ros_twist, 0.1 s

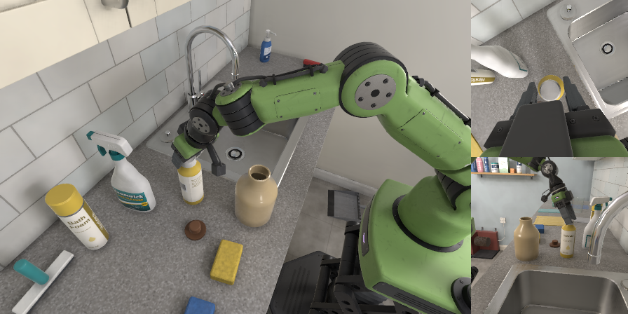R 610 110 179, 45 -15 -88, -31 -95 1, 54. Camera 318 470 656, 27 -63 -73, -90 -43 4

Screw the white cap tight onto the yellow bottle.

twist: {linear: {x: -0.002, y: 0.012, z: -0.004}, angular: {x: 0.03, y: -0.20, z: 2.01}}
gripper: {position: 0.054}
